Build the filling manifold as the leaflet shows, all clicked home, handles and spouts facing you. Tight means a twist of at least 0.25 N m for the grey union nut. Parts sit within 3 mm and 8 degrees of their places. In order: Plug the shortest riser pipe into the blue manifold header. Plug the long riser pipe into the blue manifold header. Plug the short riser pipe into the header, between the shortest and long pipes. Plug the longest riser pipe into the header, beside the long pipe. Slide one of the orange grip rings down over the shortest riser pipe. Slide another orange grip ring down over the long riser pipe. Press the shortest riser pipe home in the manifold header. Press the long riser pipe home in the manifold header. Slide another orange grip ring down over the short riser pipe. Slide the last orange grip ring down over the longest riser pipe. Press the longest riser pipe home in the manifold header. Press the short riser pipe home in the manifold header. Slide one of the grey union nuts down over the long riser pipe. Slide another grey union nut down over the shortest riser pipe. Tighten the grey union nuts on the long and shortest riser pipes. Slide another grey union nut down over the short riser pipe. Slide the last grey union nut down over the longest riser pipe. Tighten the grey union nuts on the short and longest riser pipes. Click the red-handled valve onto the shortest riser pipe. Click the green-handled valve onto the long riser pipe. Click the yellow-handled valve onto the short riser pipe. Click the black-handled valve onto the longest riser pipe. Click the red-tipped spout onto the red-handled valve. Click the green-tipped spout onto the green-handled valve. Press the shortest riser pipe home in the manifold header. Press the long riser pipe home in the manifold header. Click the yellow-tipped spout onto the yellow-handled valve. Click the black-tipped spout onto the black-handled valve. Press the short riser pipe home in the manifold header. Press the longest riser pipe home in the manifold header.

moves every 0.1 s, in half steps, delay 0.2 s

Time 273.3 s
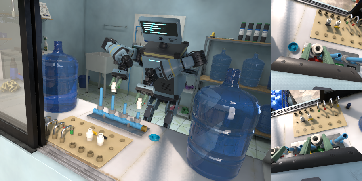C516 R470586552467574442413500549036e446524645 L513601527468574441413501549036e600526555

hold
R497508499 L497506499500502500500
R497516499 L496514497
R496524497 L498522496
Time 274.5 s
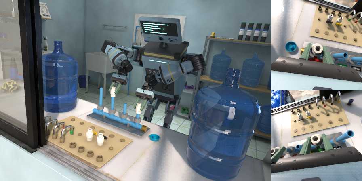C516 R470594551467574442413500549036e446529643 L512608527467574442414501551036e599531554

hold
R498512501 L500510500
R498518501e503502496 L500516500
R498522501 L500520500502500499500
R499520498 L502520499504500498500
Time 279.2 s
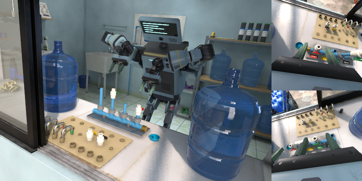C516 R468563561467575442413500550059e443512656 L521583531467574442413500549059e611515557

B544498500
B553498500
B559498500
B562498499
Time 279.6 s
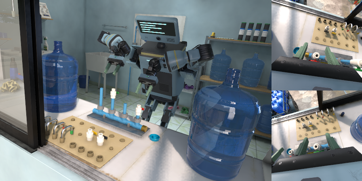C516 R461563549467575442413500550059e435512644 L513583519467574442413500550059e604515545

B564498499
B563498500
B559498500
B553498500
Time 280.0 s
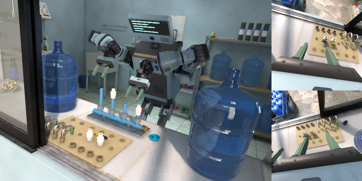C516 R446563526467575442413500550059e421512621 L499583496467574442413500550059e590515522

B545498500
B536499500
B526499500
B514499500
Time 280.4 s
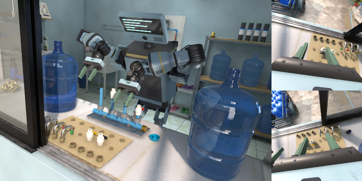C516 R433563505467575442413500550059e408512600 L486583475467575442413500550059e577515501

hold
hold
hold
hold
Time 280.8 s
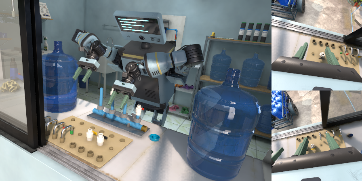C516 R429563498467575442413500550059e404512594 L482583469467575442413500550059e573515495

hold
hold
hold
hold
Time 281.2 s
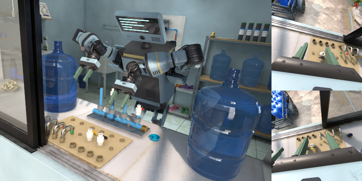C516 R430563499467575442413500550059e405512594 L482583469467574442413500550059e573515495

hold
hold
L489510505500500500493
L477522512
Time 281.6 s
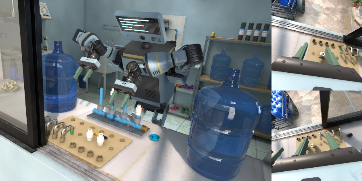C516 R430563499467575442413500550059e405512594 L482583469467574442413500550059e573515495

L460542518
L443556525
L435566531e418534506
L431568533500498500500
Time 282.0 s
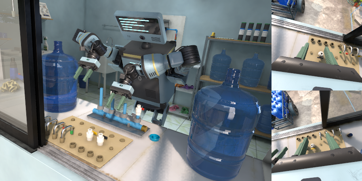C516 R430563499467575442413500550059e405512594 L477588472467574442413500550052e567518495

L430570534
L431570533
L435570531e427552524
L437568530e430552529
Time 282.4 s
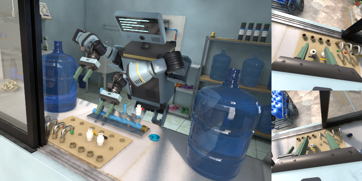C516 R430563499467575442413500550059e405512594 L462603479468575442413500549052e548528497

L449564524e444552526
L468558516e461546520
L484536508
L495522503
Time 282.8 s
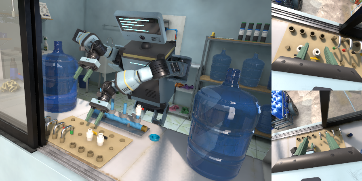C516 R430563499467575442413500550059e405512594 L448618485468575442413500549052e533540503

L502510499
hold
hold
hold
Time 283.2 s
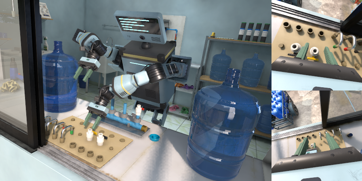C516 R430563499467575442413500550059e405512594 L446624487467574442413500549052e530544504

hold
L500510500
L500522500
L502534499500502500500
L502540499
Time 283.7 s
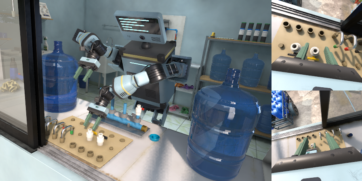C516 R430563499467575442413500550059e405512594 L447626487467574442413500549052e531545504

L502542499500502500500
L500538500e490522507
L500526500
L499518503
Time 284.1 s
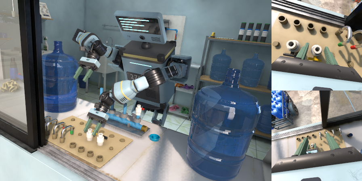C516 R430563499467575442413500550059e405512594 L447634486466574442413500550052e530551505

L500508500
hold
hold
L500500500500500500460
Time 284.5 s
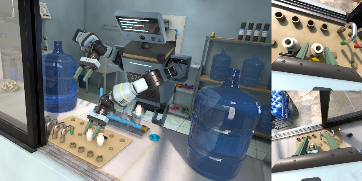C516 R430563499467575442413500550059e405512594 L447637486466574442414500550052e529553506

L500500500500500500460
L500500500500500500460
L502500499500500500463
hold
hold
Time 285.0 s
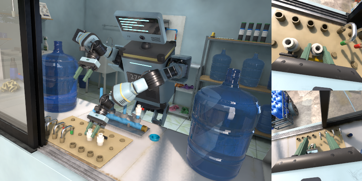C516 R430563499467575442413500550059e405512594 L447637486466574442414500550036e529553506

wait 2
L499492498
L499482498
L500464500
L502448499
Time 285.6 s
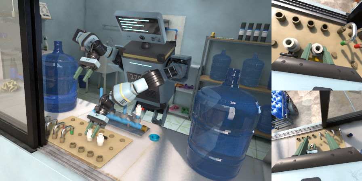C516 R430563499467575442413500550059e405512594 L447637486466574442414500550036e529553505

L510434493e516448487
L521428480e529440483
L536428466e546442476
R502502499500500500493 L547428456e558446473
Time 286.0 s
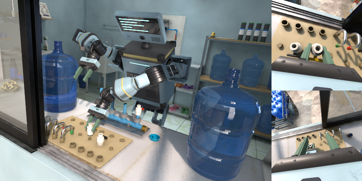C516 R430563499467575442413500550059e405512594 L448626485466574442414500550036e532545503

R508516494 L552432453e563450474
R519528488 L553430450e566448480
R532550479 L553430450e564450485
R544572471 L553432450
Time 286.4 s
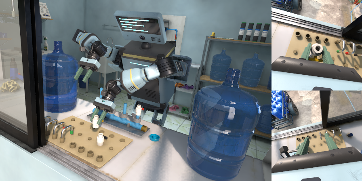C516 R431564498467575442413500550052e405513593 L457610476466574442414500550036e544533498

R551586467 L555434449500498500500
R553586464e538540438 L554430448
R554588465e541542436 L553434450e561464500
R556588465e544552441 L553430450e560466503
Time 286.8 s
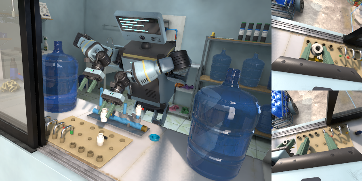C516 R439579493467575442413500550052e410519582 L469594465467574442413500550036e560523495

R554586465e546556445 L551434454e558472504
R554588465498498501500e550558449 L545442457e552480505
R552588466e553560455 L535458467e537486506
R549586468e555564458 L521472480
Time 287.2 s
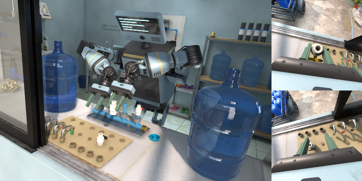C516 R452599485467575442413500550052e420530569 L481579454467574442413500550036e573516495

R539578475e547558469 L509488491
R527566482e536548479 L503494496498500501500
R515544490 L500500500
R505526497
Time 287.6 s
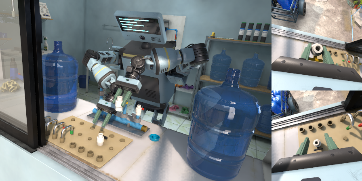C516 R462618478467574442413500549052e432544560 L487573449467575442413500549036e579514496

hold
hold
hold
hold
